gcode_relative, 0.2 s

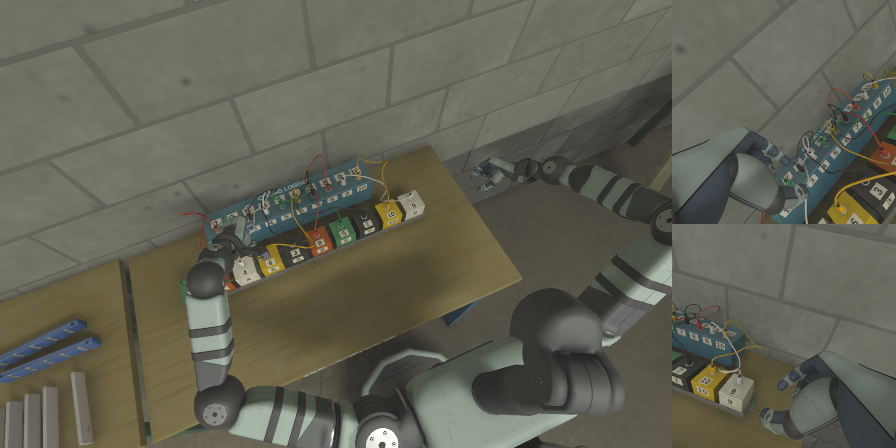R 511 -304 1065, 7 57 -82, 99 -13 -1, 16, tips 13 20 104, 12 59 105, 6 37 63, -8 34 55. L 578 323 1123, 14 -21 -97, -98 14 -17, 16, tips 13 -20 104, 13 -59 105, 5 -36 62, -8 -34 55. Base. Camera 119 223 1915, 45 -12 -89, -37 -93 -6

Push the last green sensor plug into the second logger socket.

T1 G91 G1 X0.0 Y0.0 Z0.0 A0.0 B0.0 C0.0 S15.9
T2 G91 G1 X-20.6 Y-6.5 Z-4.2 A-6.5 B2.6 C3.8 S15.5
